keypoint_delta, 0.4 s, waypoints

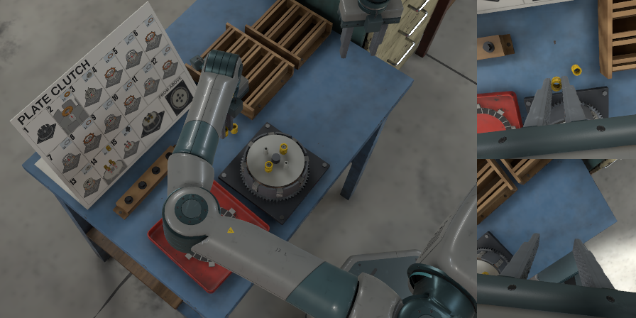R 287 1162 861, 0 100 0, 99 0 11, 60. L -31 1284 714, 0 100 1, 62 0 78, 18. Camera 2140, 0 90 44, 100 0 0

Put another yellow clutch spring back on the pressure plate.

R500500500501500500501500500 L577429452497500495504499505
